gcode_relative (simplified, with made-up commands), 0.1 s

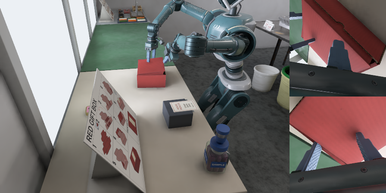R 494 -90 110, 6 10 -99, 41 91 12, 70. L 398 31 147, 38 -46 -80, -26 78 -57, 0. Base. Camera 437 1251 678, 7 -83 -55, -100 -7 -2

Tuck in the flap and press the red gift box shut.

T1 G91 G1 X0.3 Y0.5 Z-2.0 A-2.5 B1.1 C0.2 S70.7
T2 G91 G1 X9.1 Y20.8 Z1.1 A-1.5 B-0.7 C2.1 S0.0
